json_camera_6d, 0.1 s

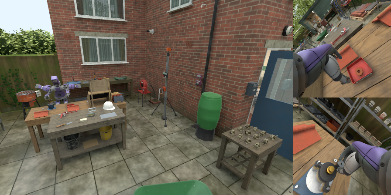R -2162 41 3118, -1 94 34, -83 18 -53, 24, tips 15 27 124, 24 65 125, 6 66 125, -10 40 60. L -1790 -37 3271, 8 93 35, -43 -28 86, 49, tips 15 -3 124, 15 -90 125, 6 -44 74, -10 -40 66. Base. Camera 2097, 1 -94 -34
{"right": {"position": [-2.162, 0.041, 3.118], "rotation": [0.562, 0.290, -0.775, -0.827, 0.180, -0.532], "gripper": 0.024, "thumb": [0.015, 0.027, 0.124], "index": [0.024, 0.065, 0.125], "middle": [0.006, 0.066, 0.125], "ring": [-0.010, 0.040, 0.060]}, "left": {"position": [-1.790, -0.037, 3.271], "rotation": [-0.900, 0.223, -0.375, -0.428, -0.283, 0.858], "gripper": 0.049, "thumb": [0.015, -0.003, 0.124], "index": [0.015, -0.090, 0.125], "middle": [0.006, -0.044, 0.074], "ring": [-0.010, -0.040, 0.066]}, "base": [0.000, 0.000, 0.000]}

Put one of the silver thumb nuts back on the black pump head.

{"right": {"position": [-2.162, 0.041, 3.118], "rotation": [0.884, 0.170, -0.435, -0.467, 0.293, -0.834], "gripper": 0.027, "thumb": [0.015, 0.025, 0.124], "index": [0.024, 0.067, 0.125], "middle": [0.006, 0.068, 0.125], "ring": [-0.010, 0.040, 0.060]}, "left": {"position": [-1.790, -0.037, 3.271], "rotation": [-0.900, 0.223, -0.375, -0.428, -0.283, 0.858], "gripper": 0.049, "thumb": [0.015, -0.003, 0.124], "index": [0.015, -0.091, 0.125], "middle": [0.006, -0.044, 0.074], "ring": [-0.010, -0.040, 0.066]}, "base": [0.000, 0.000, 0.000]}
